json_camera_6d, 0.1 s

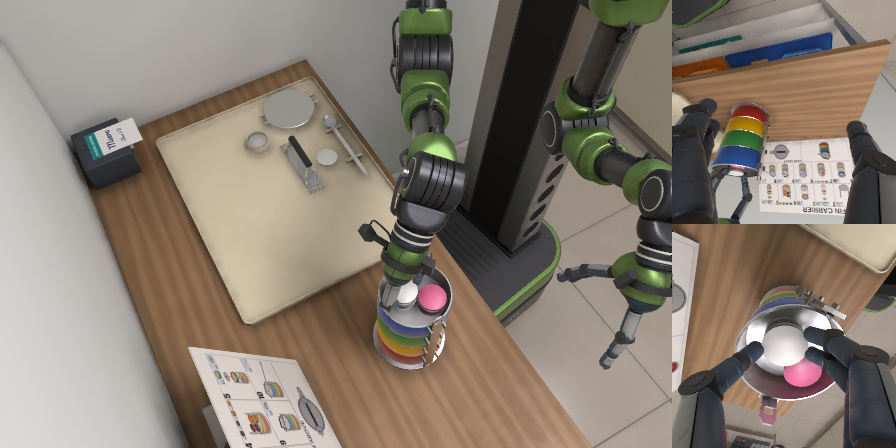R 112 108 1041, 5 52 85, 53 -74 42, 40, tips 0 -29 145, 12 28 146, -12 28 147. L 402 147 994, -38 56 74, 19 83 -53, 126, tips 0 75 145, 12 -74 147, -12 -74 147. Base. Camera 1139, -4 -53 -85
{"right": {"position": [0.112, 0.108, 1.041], "rotation": [-0.847, -0.430, 0.311, 0.529, -0.739, 0.417], "gripper": 0.040, "thumb": [0.000, -0.029, 0.145], "index": [0.012, 0.028, 0.146], "middle": [-0.012, 0.028, 0.147]}, "left": {"position": [0.402, 0.147, 0.994], "rotation": [0.906, 0.057, 0.419, 0.192, 0.827, -0.529], "gripper": 0.126, "thumb": [0.000, 0.075, 0.145], "index": [0.012, -0.074, 0.147], "middle": [-0.012, -0.074, 0.147]}, "base": [0.000, 0.000, 0.000]}

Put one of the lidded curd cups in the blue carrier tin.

{"right": {"position": [0.113, 0.114, 1.050], "rotation": [-0.847, -0.430, 0.311, 0.528, -0.739, 0.418], "gripper": 0.025, "thumb": [0.000, -0.020, 0.143], "index": [0.012, 0.020, 0.145], "middle": [-0.012, 0.021, 0.145]}, "left": {"position": [0.403, 0.147, 0.994], "rotation": [0.906, 0.058, 0.419, 0.192, 0.826, -0.530], "gripper": 0.126, "thumb": [0.000, 0.075, 0.145], "index": [0.012, -0.074, 0.147], "middle": [-0.012, -0.074, 0.147]}, "base": [0.000, 0.000, 0.000]}
